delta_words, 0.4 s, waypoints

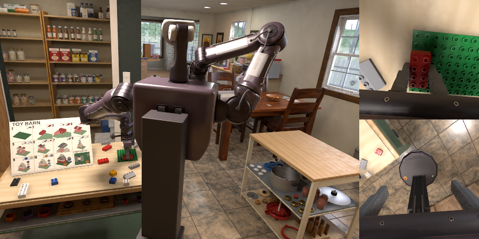R 99 342 1121, 0 100 0, 97 0 -23, 110. L -294 744 1363, 0 100 0, -28 0 96, 30. Base. Camera 789, 2 33 94, 100 -5 0

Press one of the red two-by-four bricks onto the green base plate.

R right 0 tipaway 0 L right 1 down 5 close 30 B500500500
